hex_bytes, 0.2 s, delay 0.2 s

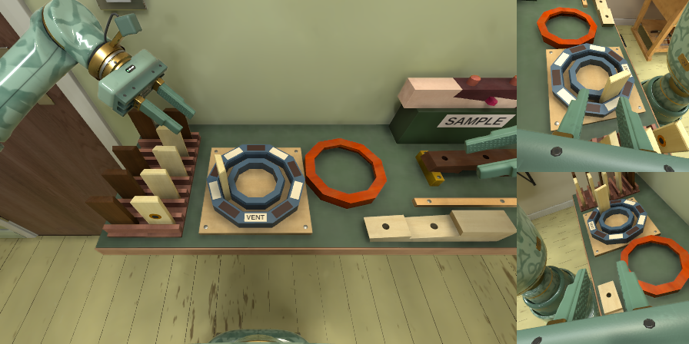R 300 247 203, -83 55 11, 14 1 99, 34. L -141 297 335, 75 59 -30, -37 0 -93, 34. Base. Head 0 54. Camera 473, 0 81 59, 100 0 0

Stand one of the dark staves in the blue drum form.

800800800800800800B0F6D866F73C93981871BB04800800800800800
